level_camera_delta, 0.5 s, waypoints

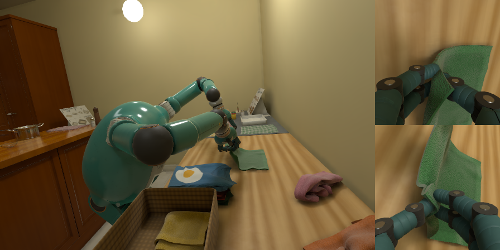R 158 280 844, 31 67 67, 91 -43 0, 0, tips 0 -12 145, 12 3 146, -12 3 147. L 194 282 1033, 30 95 -8, 93 -31 -22, 0, tips 0 7 146, 12 -6 148, -12 -5 147. Base. Camera 1156, -2 18 98, 99 12 0

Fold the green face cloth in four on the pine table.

R473517507497498502500t500515493i500488494m500487494 L472516507501500505500t500482491i500515492m500514493 B500500500
